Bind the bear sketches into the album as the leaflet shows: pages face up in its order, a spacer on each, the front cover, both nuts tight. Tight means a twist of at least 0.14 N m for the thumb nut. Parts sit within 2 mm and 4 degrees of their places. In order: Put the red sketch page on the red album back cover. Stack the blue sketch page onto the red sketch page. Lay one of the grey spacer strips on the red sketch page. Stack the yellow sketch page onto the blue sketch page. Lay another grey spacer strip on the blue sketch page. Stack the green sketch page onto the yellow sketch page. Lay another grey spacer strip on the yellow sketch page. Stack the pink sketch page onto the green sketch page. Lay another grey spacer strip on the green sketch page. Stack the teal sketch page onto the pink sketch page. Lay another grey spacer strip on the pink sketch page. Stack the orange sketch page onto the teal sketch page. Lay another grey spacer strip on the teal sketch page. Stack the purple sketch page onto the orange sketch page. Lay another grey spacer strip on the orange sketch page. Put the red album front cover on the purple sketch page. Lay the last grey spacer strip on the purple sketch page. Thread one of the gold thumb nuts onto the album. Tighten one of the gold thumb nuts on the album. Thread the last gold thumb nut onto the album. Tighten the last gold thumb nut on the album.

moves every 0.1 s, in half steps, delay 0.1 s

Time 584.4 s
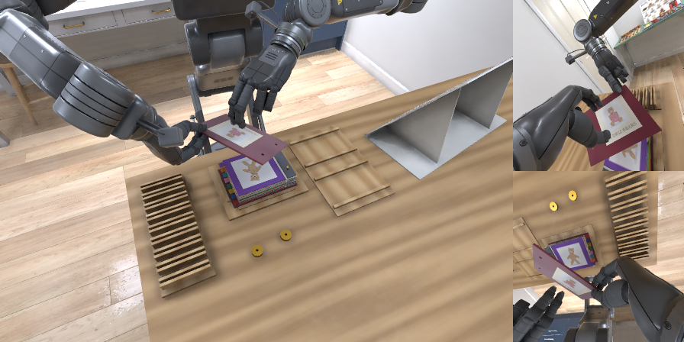C552 R468595352550534580482594471000t515539624i523553624m507552625r490543556l478542551e391546376 L491591359476594475550534580063t515493626i524412625m506417625r490461571l479461561e583555430

Lt500536484i497467485m498458484r497420533l492439538
Lt502522485i498479488r499423506l488418507
Lm499487492l494439483
Lt501503496r501484492l499474481
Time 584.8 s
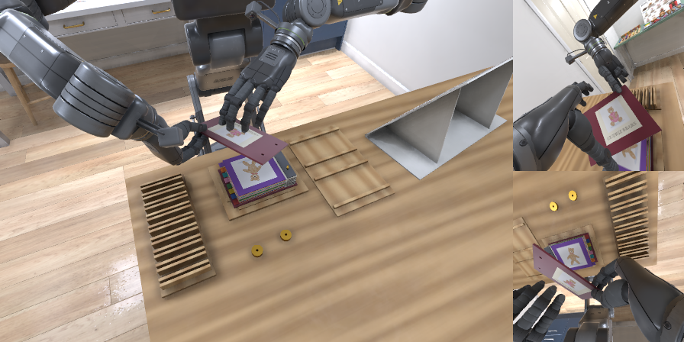C552 R468595352550534580482594471000t515539624i523553624m507552625r490543556l478542551e391546376 L491591359476594475550534580096t514535609i521372608m504372610r487379610l469389597e583555430

Ri498489495m498489494 Lr501495497l501493492
L499508498499500503500t500496504i500507505m500506504r500504504l502501501
L496528493500500507500m500506505r500504504
L494542490499502510500t500496504m500505504r500505504
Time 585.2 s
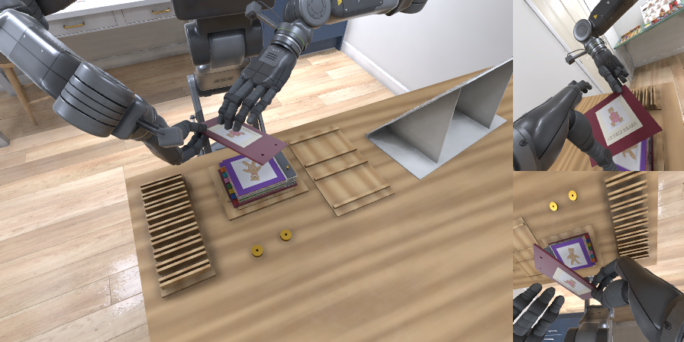C552 R468595352550534580482594471000t515539624i524553624m505552625r490543556l478542551e391546376 L491592358475593474549535579096t515534609i521374610m504373611r487373608l470378587e583557430

L493544488499502510500i501500500m500499500
L491538489t500497501i500501501m500500499l500501501e490526499
L490532492499500503500t500499500m500502501e488520496
L492522495i499500500m500501501e489516497
